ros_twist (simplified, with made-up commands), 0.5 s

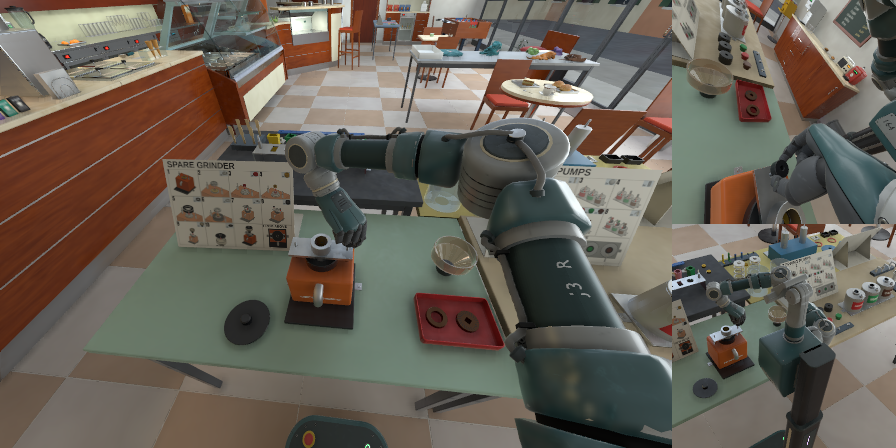R 483 11 222, 0 -1 -100, -65 -76 1, 10, tips 16 30 124, 16 64 125, 6 45 63, -10 43 56, -22 41 51. Base. Head 6 46. Camera 135 7 637, 69 7 -72, 10 -99 0

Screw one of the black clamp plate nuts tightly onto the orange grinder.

twist: {linear: {x: -0.002, y: 0.004, z: -0.001}, angular: {x: 0.00, y: 0.00, z: 0.00}}
gripper: {position: 0.000}
thumb: {thumb_x: 0.000, thumb_y: 0.000, thumb_z: 0.000}
index: {index_x: 0.000, index_y: 0.000, index_z: 0.000}
middle: {middle_x: 0.000, middle_y: 0.000, middle_z: 0.000}
ring: {ring_x: 0.000, ring_y: 0.000, ring_z: 0.000}
little: {little_x: 0.000, little_y: 0.000, little_z: 0.000}
cmd_vel: {linear: {x: 0.000, y: 0.000}, angular: {z: 0.000}}
head: {pan: 0.00, tilt: 0.00}
